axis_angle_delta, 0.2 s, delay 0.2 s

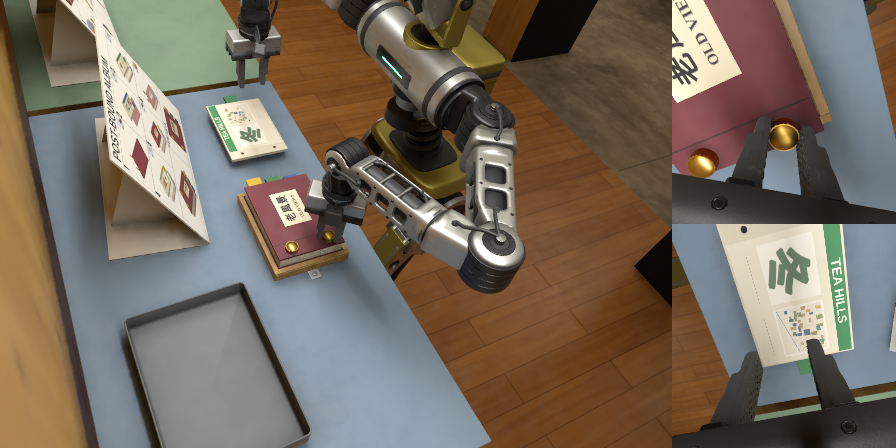R 307 -239 141, 0 0 -100, 100 -6 0, 40. L 323 185 73, 0 0 -100, -76 65 0, 24. Base. Camera 759 708 906, -42 -49 -76, -86 49 16

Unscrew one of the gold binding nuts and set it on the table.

left position: 0.0 0.0 0.5; rotation: 0.00 0.00 1.00 39.3; gripper: 1.6
base: 0.0 0.0 0.0
